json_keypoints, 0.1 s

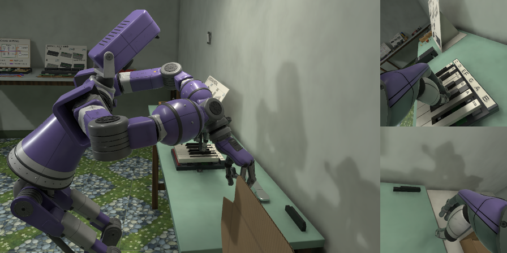R 499 -446 973, 0 -1 -100, 70 -71 0, 27, tips 15 26 125, 24 68 126, 6 68 125, -10 40 66. L 506 9 894, 0 0 -100, 0 -100 0, 0, tips 14 -42 125, 23 -48 125, 6 -51 125, -10 -40 63. Base. Camera 191 -1229 1415, 19 93 -32, 98 -18 5
{"right": {"points": [499.3, -444.8, 1092.9, 482.8, -428.8, 972.8, 515.8, -462.4, 973.0], "thumb": [15.4, 25.6, 124.8], "index": [23.6, 67.9, 125.6], "middle": [6.4, 67.6, 125.1], "ring": [-10.0, 40.2, 66.3]}, "left": {"points": [506.0, 8.8, 1013.8, 506.2, -0.7, 893.7, 506.2, 19.3, 893.8], "thumb": [13.9, -41.6, 124.6], "index": [23.0, -48.3, 125.0], "middle": [6.1, -50.7, 124.6], "ring": [-9.7, -40.4, 63.4]}, "base": [0.0, 0.0, 0.000]}

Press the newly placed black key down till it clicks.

{"right": {"points": [499.4, -444.8, 1092.9, 482.9, -428.7, 972.7, 515.9, -462.4, 973.0], "thumb": [15.2, 26.2, 124.5], "index": [23.8, 67.8, 124.9], "middle": [6.3, 67.5, 125.1], "ring": [-10.0, 40.0, 65.5]}, "left": {"points": [506.1, 8.6, 1005.4, 506.2, -0.9, 885.4, 506.2, 19.1, 885.4], "thumb": [15.3, -46.6, 123.3], "index": [23.1, -48.7, 124.5], "middle": [6.4, -49.1, 124.1], "ring": [-9.7, -40.4, 61.0]}}
